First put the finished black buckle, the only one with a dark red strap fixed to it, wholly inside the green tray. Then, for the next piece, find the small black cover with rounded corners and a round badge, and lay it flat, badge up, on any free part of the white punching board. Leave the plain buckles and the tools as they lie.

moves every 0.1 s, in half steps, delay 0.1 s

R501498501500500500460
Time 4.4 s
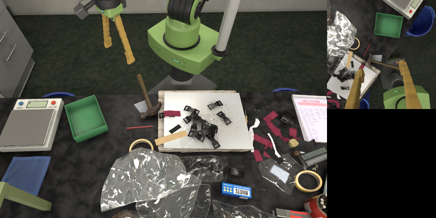C556 R466616381500600500427500568096e534513502

R513506498500504500460
R530520493500510500460
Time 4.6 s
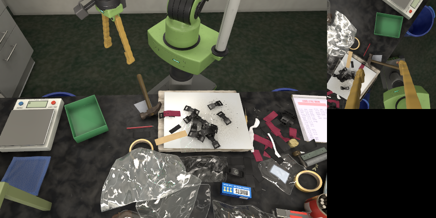C556 R467616381500600500427500569089e534513502

R549534487500518500460
R563544481500524500463
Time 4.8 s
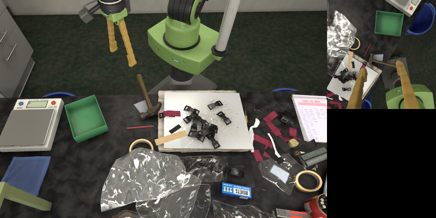C556 R472620379500600501432499573072e534513502

R573552477500528500500
R576556476499528499500
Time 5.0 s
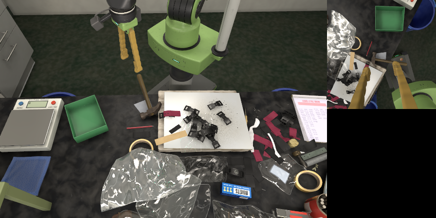C556 R479626376499600501440499580054e532513501

R576560476499530499500
R573562477499530499500
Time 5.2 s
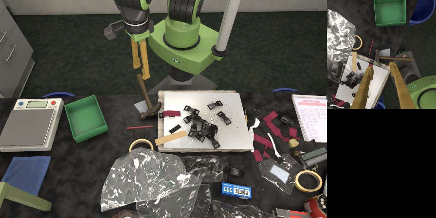C556 R487633374499600500449499586044e531512498

R570566477499530499500
R566570478500530497500
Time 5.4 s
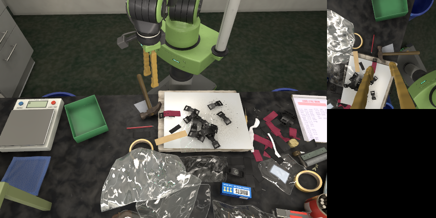C556 R494640371499600500458499591044e529512494

R561576481500530497500
R555580484499528499500
